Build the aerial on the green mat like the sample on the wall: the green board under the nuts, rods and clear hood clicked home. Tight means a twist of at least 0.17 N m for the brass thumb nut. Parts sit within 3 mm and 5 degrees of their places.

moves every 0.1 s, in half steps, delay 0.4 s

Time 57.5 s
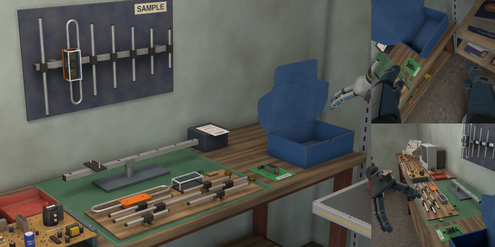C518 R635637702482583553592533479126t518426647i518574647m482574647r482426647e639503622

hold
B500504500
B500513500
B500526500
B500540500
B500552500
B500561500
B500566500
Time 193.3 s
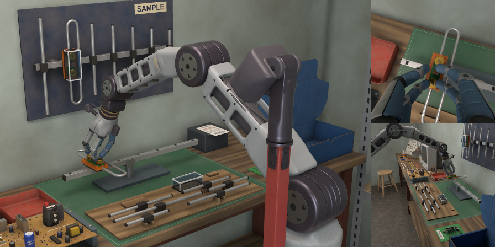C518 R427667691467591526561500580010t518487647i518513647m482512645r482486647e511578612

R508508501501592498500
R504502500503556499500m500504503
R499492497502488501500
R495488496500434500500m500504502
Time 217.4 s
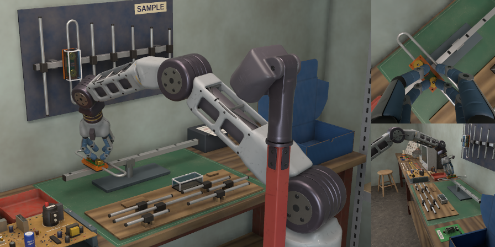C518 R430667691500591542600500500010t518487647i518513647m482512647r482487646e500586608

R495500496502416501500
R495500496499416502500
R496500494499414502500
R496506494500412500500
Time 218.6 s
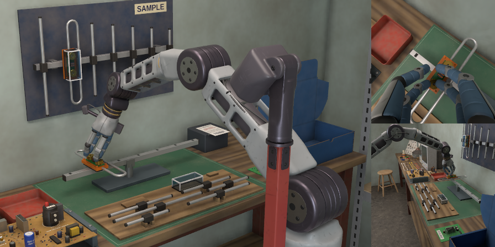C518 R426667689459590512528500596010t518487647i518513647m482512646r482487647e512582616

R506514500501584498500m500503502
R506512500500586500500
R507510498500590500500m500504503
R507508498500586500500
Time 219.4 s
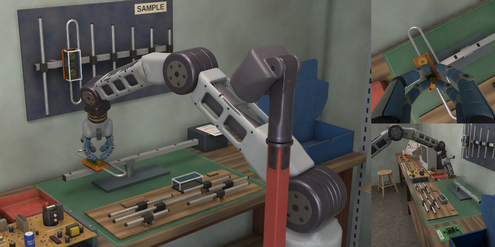C518 R430667692497591542600500507010t518487647i518513647m482511646r482486647e501584608

R493502497500412500500m500498499
R494500498501414503500
R495498496499416502500m500498499
R495500496500416500500m500499499
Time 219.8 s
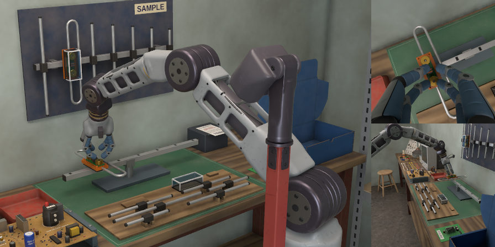C518 R428666691482591538590500544010t518487647i518513647m482516648r482486647e506579608

R494502493500414500500
R497510492500410500500
R498512495499434502500
R497516501499498502500
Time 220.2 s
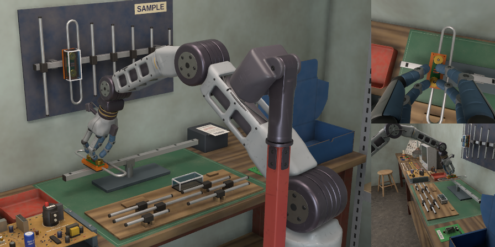C518 R427666690465591524557500582010t518487647i518513647m482513647r482486647e510577610

R500514504500558500500
R503514503501582498500
R505514504498584499500
R506512502498584499500m500502502
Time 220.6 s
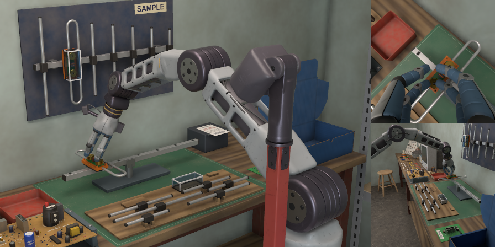C518 R426667688458591505512500599010t518487647i518513647m482512646r482486647e512583617

R506512500500584500500m500502502
R507512498501584498500
R509514499500586500500m500503502
R509512499498588499500
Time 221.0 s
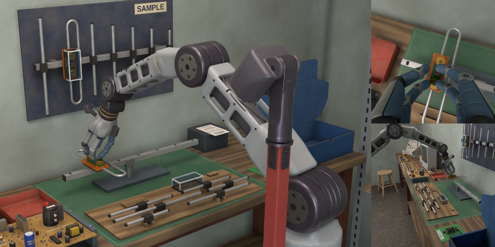C518 R427667691468591528566500575010t518487647i518513647m482511645r482486647e510578611

R510510495499592497500
R506502496501556498500m500505503
R500492496503488499500m500506503
R496488494500434500500
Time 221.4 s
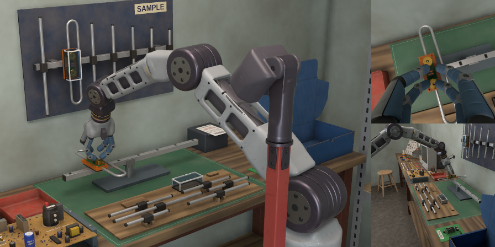C518 R429667692488591541596501527010t518487647i518513647m482511646r482486647e504581608

R494492498500414500500
R493498497499412502500m500499499
R493500495499414502500m500498498
R493498495499416502500
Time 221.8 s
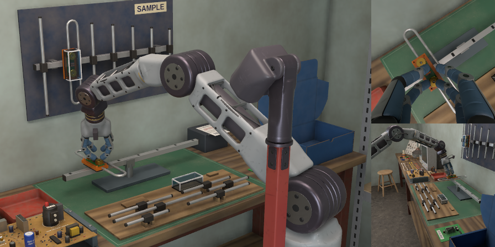C518 R429667691493591542599500517010t518487647i518513647m482514648r482486647e502583607

R495502496500416500500m500499499
R495502496500416500500
R496506494500412500500
R496510494499416502500
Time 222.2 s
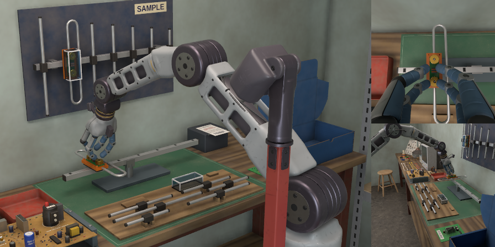C518 R427666690471591530572500569010t518487647i518513647m482514647r482486647e509577609

R499514497499470502500
R500516504500538500500
R503512503501578498500
R505512504500584500500m500501502
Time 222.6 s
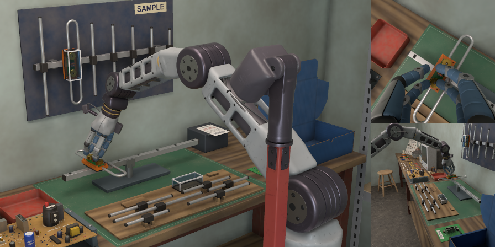C518 R426667688459591510522500598010t518487647i518513647m482513646r482486647e512580615

R506512502498584499500m500502502
R507512503498584499500
R508512501501584498500m500504503
R509512499501584498500
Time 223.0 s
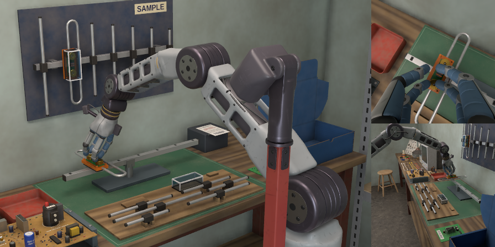C518 R426668690463590522550500587010t518487647i518513647m482511645r482486647e511579612

R507512498501586498500m500506503
R509510499500592500500m500506503
R510508497500586500500m500507503
R505508498501556498500m500508503
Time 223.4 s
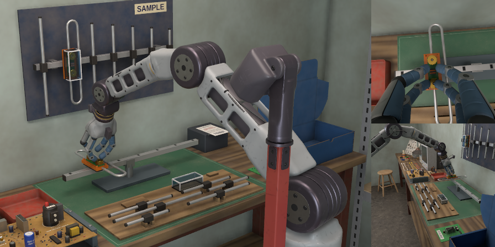C518 R428667691480591538589500546010t518487647i518513647m482510646r482486647e506579608

R504508495501524498500m500509503
hold
Rm500510504
hold
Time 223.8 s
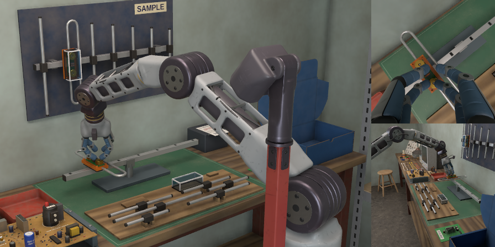C518 R430667692502591542600500495010t518487647i518513647m482509646r482486647e500586608

R499502497500478500500m500511504
R498492493500444500500
R498488493500418500500m500511503
R495492496502410501500m500505501
R493498497500410500500m500496498
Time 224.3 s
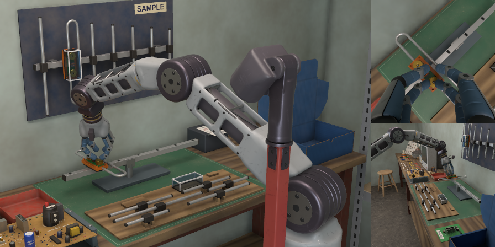C518 R430667691502591542600500494010t518487647i518513647m482511646r482486647e500586608

R493500497500414500500m500493498
R494500498499416502500m500494498
R494500498499416502500
R495502496499414502500
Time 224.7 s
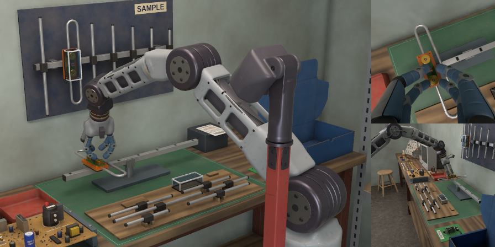C518 R429666690481591537589500546010t518487647i518513647m482520649r482486647e508577608

R494508493500412500500
R496516494500414500500
R493528495499442502500
R496536499499480502500
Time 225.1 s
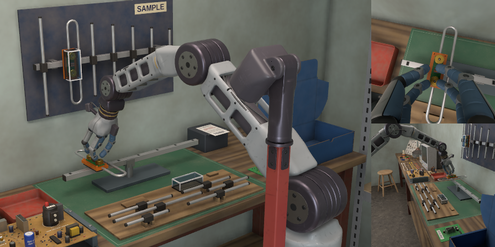C518 R427666689465591523555500584010t518487647i518513647m482514647r482486647e511577611

R496536499498530499500
R500534500496568499500r500501500
R502534501498584499500m500504505
R506534500498586499500m500505505r500501501
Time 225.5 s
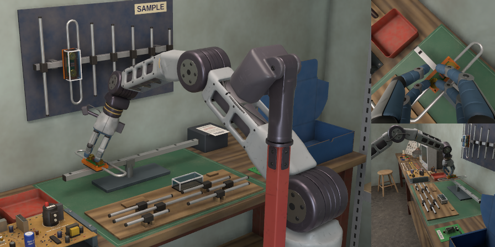C518 R426668688457590502503499600010t518487647i518513647m482510644r482486647e512584619

R507534498498584499500
R510534497496582500500m500507506
R510534495496582499500m500508506
R512534496496584499500m500509506
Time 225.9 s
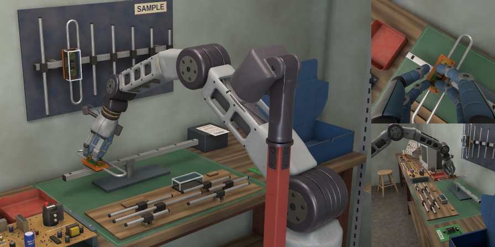C518 R426668690462590520545499590010t518487647i518513647m482510643r482487646e510579612

R513534494498586499500m500511507
R514534492498590499500m500513507
R512530492499586497500m500515508
R509510488499558497500m500517507
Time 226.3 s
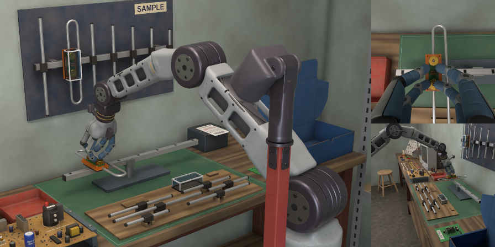C518 R427668692475590535581500558010t518487647i518513647m482508644r482487647e508579609

R505492487501518498500t500499499i500501499m500520507r500500499
R500488489501470498500t500497500i500503500m500525506r500497500
R496490494500434500500t500501500i500500499m500519505r500501500
R494494500500418500500i500499500m500497498r500501500
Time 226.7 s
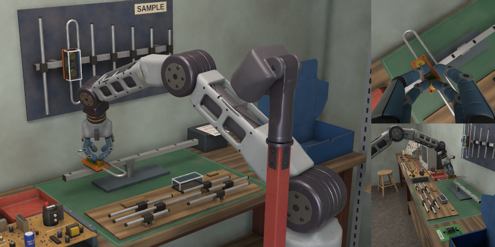C518 R430668692500591542600501498010t518487647i518513647m482506645r482486647e500586608

R494496500500414500500t500502500m500488496
R492500499500414500500m500488496
R494500498499416502500m500493497
R493502495499416502500
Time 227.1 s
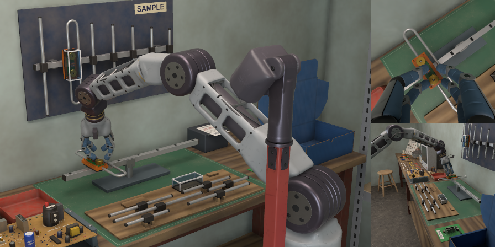C518 R429666690490591541597500523012t518486647i518514646m482527652r482486647e505579607

R495500496499416502500
R494506498500424500500
R494514498500454500500
R496524499500482500500
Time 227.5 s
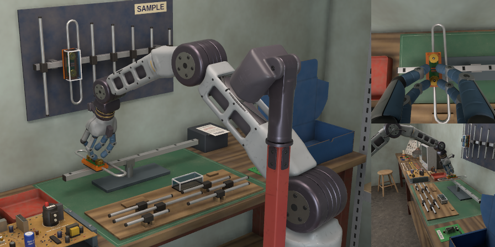C518 R428666690472591531574500568010t518487647i518513647m482515647r482487647e509577609

R498528499
R497536501500506500500m500500501
R498536499498530499500
R500534500496552499500m500503504
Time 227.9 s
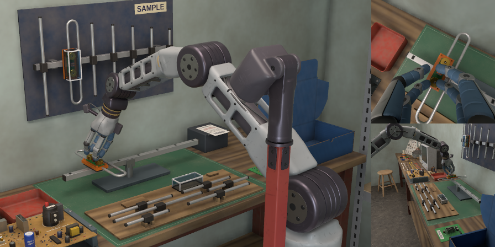C518 R426667689461591515534500594010t518487647i518513647m482513646r482487647e512580614

R503534499498564499500
R505534498497568501500m500503505
R508534497497568501500m500504505r500501500
R510534495496568499500m500505505
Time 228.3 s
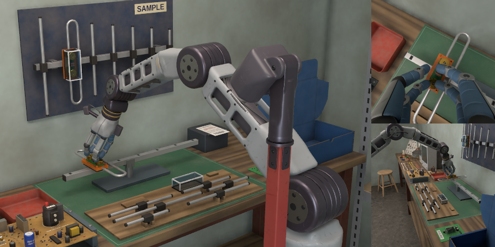C518 R426668690461590518540499592010t518487647i518513647m482511644r482486646e511580614

R509536493496568499500
R509536493498560499500m500508506
R508536490498538499500m500509506
Rm500510506
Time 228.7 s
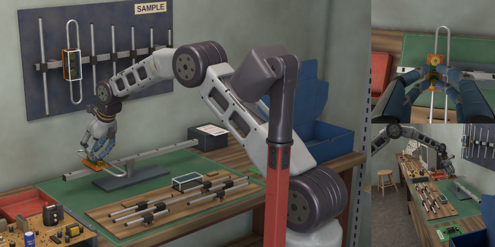C518 R427668692473590535579500562010t518487647i518513647m482509644r482487647e508579609

R504536489m500512506
Rm500513506
Rm500514506
Rm500515507
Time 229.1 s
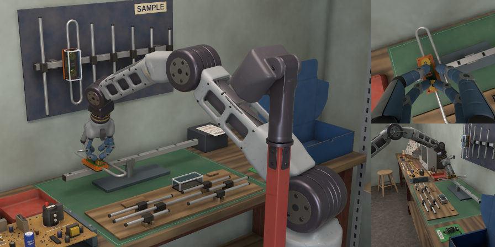C518 R429668693485590541594500534010t518487647i518513647m482508645r482487647e505580608

Rm500516507
Rm500516507
Rm500517506
R507538488496516499500m500518506
R509538488496534499500m500519506
R509538488497534497500
R505536491497520497500m500520507
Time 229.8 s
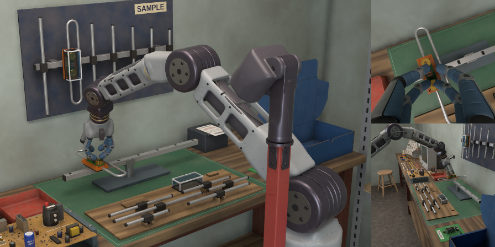C518 R428667693485590542594500533010t518487647i518513647m482509646r482487646e505581608

Rm500521507
Rm500522507
Rm500523507
Rm500524508
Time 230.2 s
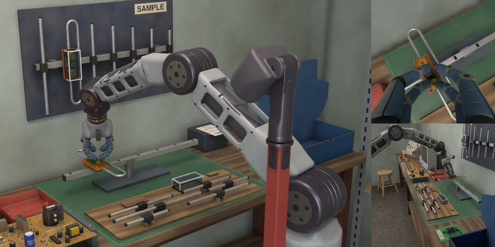C518 R429668692493590543599500517010t518487647i518513647m482509645r482487646e503583608

R505536491
Rm500525508
Rm500526508
R505530491m500527508
R505510491m500528508
R505494493498492499500t500498500i500502500m500531507r500498500
R503490493498462499500t500496500i500503500m500533505r500496500
R498494499500434500500t500501500i500499500m500515502r500500501
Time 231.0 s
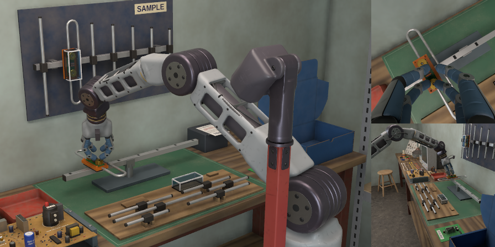C518 R429668692493590543599501516010t518487647i518513647m482510645r482487646e503583608

R494494500500422500500t500502500i500499500m500484496r500501500
R494498500500422500500m500476495
R493500497500424500500m500481495
R495502496499424502500
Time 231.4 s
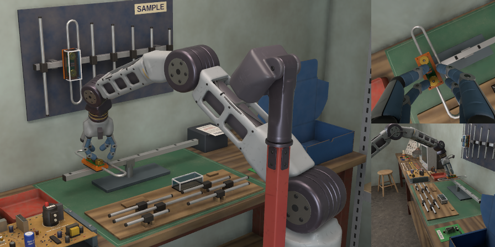C518 R429666691487591540595500532014t518485647i518515647m482537652r482485646e504580607

R495502496499424502500
R497504497500432500500
R494514498500458500500
R496522499
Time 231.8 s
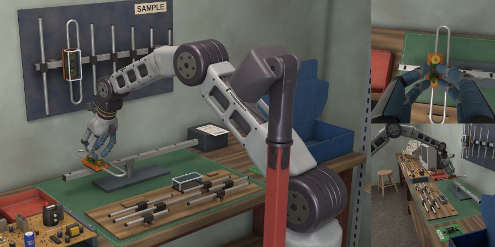C518 R427666690468591528566500575010t518487647i518514647m482515647r482487647e510577610

R497530501
R497536501500508500500
R500536500498530499500m500501502r500501500
R500534500498552499500m500502503
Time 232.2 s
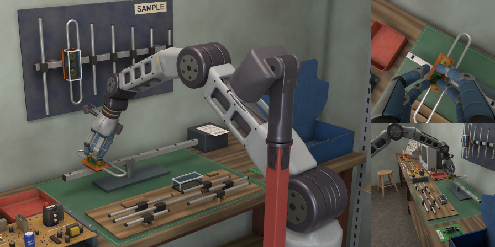C518 R426667690460590514533500594010t518487647i518514647m482513646r482487647e512580615

R503534499498564499500m500503504r500503500
R506534500498566499500r500503500
R507534498496568499500m500504505
R510534497496568499500
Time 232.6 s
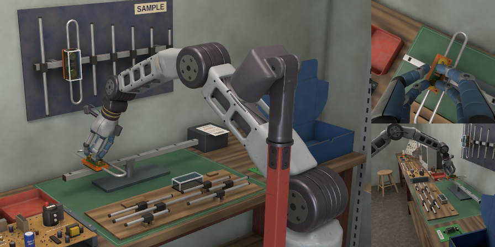C518 R426668691462590520544499590010t518487647i518514647m482511644r482485646e511580614

R510534495498568499500m500506505
R510534495498560499500m500507506r500503500
R507534494498538499500m500509506
R505534493498516499500m500510506
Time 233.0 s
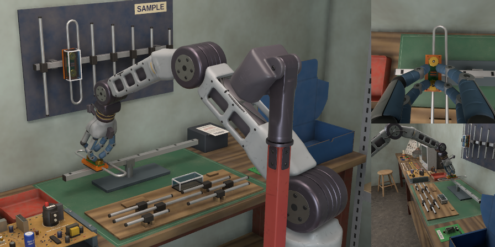C518 R428668692476590535582500557010t518487647i518514647m482510644r482486647e507579610

Rm500512506
Rm500513506
Rm500514507
Rm500515507r500502499
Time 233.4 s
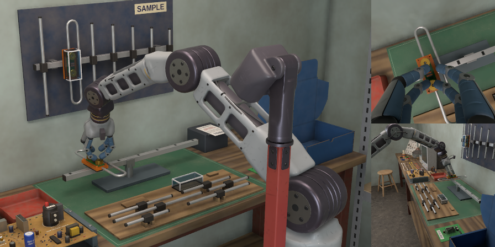C518 R429668693485590541594500533010t518487647i518514647m482508645r482487647e505581608

Rm500516507
Rm500517507
Rm500518507
R505536493498516499500m500519507r500502499
R507536492498534499500
R507536492499534497500m500520507
R505536491497520497500m500521507r500500499
Rm500523507
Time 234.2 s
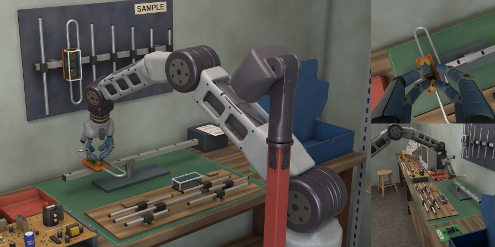C518 R429668693485590541594500533010t518487647i518514647m482509645r482487647e505581608

Rm500524508
Rm500525508
Rm500526508r500500501
Rm500527508
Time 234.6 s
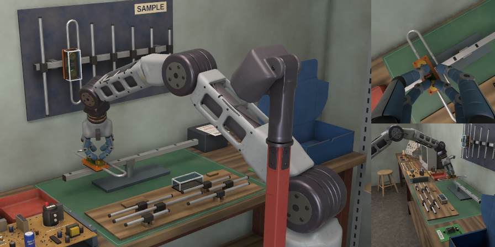C518 R429668693492590543599500516010t518487647i518514647m482509645r482488646e502583608

hold
Rm500528507
R506530490m500529507
R507508488m500530507
R507488488498500499500t500498500i500501500m500532507r500498500
R509472486500494500500t500494500i500505500m500535504r500494500
R512464485502482501500t500493500i500507500m500510499r500492500
R521476474500464500500m500487496r500494500
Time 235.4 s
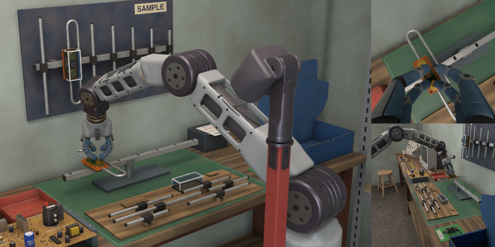C518 R429667693493590542599500516010t518487647i518514647m482510646r482487647e502583608

R531492463500450500500m500481496
R536500456500442500500m500486497
R537506454500440500500m500493498
R537512454498438499500
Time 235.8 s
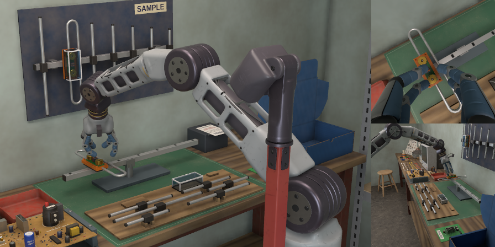C518 R431663690491591542598500521019t518482647i518517647m482540651r482483647e505578606

R537512454498438499500
R537514454500438500500
R535516453500436500500
R536518456498436499500
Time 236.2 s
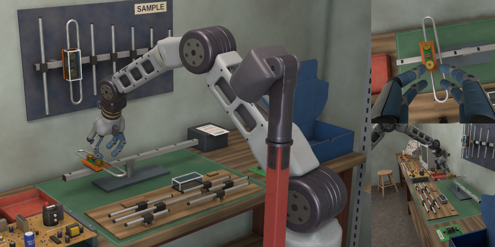C518 R437663682477590536583500555025t518480647i518520647m482522647r482480647e515566601

R534518455498436499500
R534518455499438502500
R535522453499436502500
R534524455498436499500
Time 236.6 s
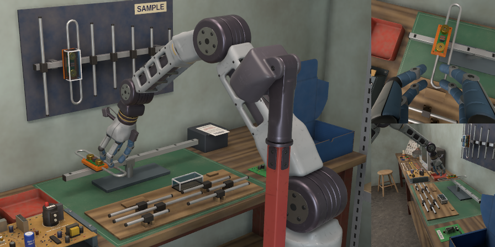C518 R444665672464590523553499585025t518480647i518521647m482521647r482480647e523560599

R532524455500436500500
R534526455500438500500
R534528455500438500500
R532534455498438499500
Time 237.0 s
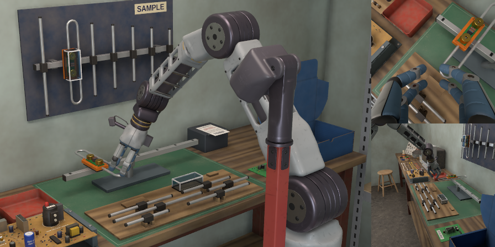C518 R451669662458590505512500599025t518480647i518521647m482521647r482480647e528558600

R530538460498444499500
R522538470500458500500
R514534480500472500500
hold
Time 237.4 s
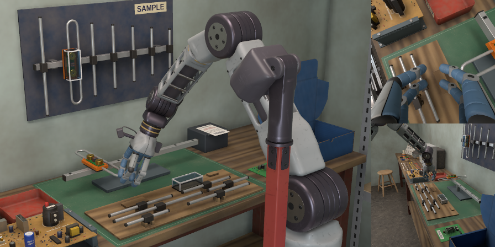C518 R458674652459591487469499595025t518480647i518521647m482521647r482480647e529559603

R503508497
R500498500500500500500
R500500500
R500500500
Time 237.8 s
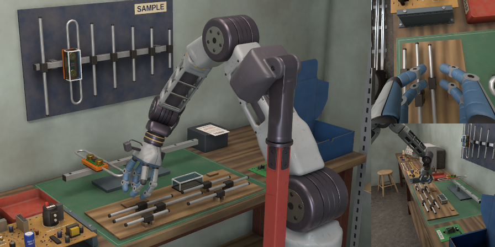C518 R463683645466591475440500580025t518480647i518521647m482521647r482480647e527562606

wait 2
R503516503500498500500
R506530507
R506538507
R504532501
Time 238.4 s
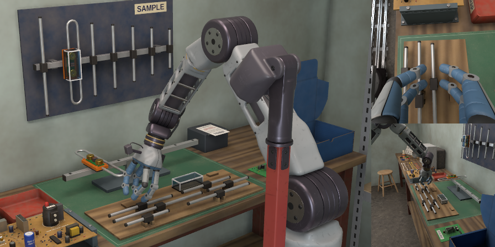C518 R463683645466591475440500580025t518480647i518521647m482521647r482480647e527562606

R500520500
R500508500
hold
Rt500502500i500498500m500498500r500502500
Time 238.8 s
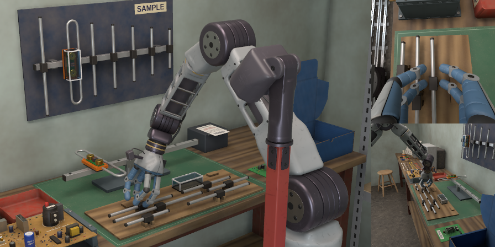C518 R464689646466590474439500579025t518480647i518521647m482521647r482480647e525565609

Rt500505500i500495500m500495500r500505500
Rm500495500r500505500
Rt500503499i500496499m500496499r500505499
R500498500t500507497i500490496m500489496r500511496
R500482500t500501500i500499500m500498500r500502500
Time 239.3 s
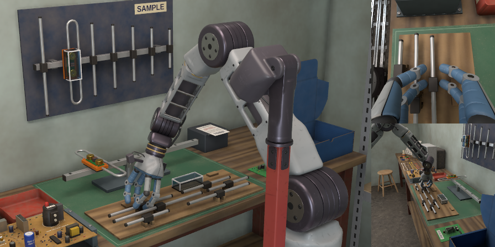C518 R464690646466591474439500579021t518482647i518519647m482519647r482481647e525566610

R500464500t500499501m500498500r500501500
R500456500
R500460500m500497500r500503500
R500476500m500496499r500503499
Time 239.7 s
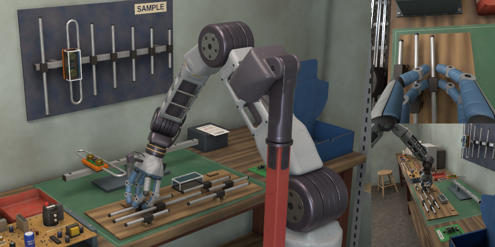C518 R464689646466590474439500579007t518488645i518511645m482517647r482484647e525565609

hold
Rr500504498
hold
Rm500496498
